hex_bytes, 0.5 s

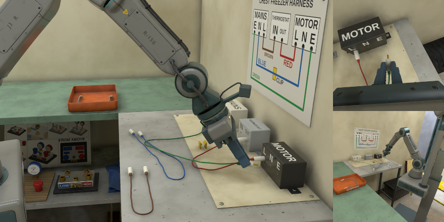R 179 369 724, 55 83 -9, -15 -1 -99, 10. Camera 444, 0 33 95, 100 0 0

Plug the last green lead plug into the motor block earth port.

8887A89EB9CA7EB569FF5
